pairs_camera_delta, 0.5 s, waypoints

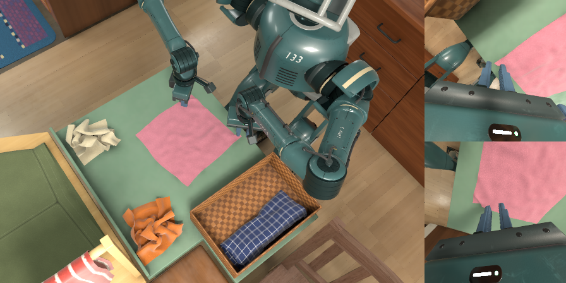R -86 -133 1308, -4 43 90, -24 87 -42, 17. L 97 -28 1291, -3 41 91, -99 -13 2, 18. Base. Camera 1212, 4 -42 -91

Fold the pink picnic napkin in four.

R: position x=+9 y=-54 z=+43 rotation rx=+0.7 ry=-1.7 rz=-4.5 grip=+3 | L: position x=+0 y=+2 z=-1 rotation rx=+0.3 ry=+0.3 rz=-0.1 grip=+5 | base forward=+0 left=+0 turn_left=+0.0
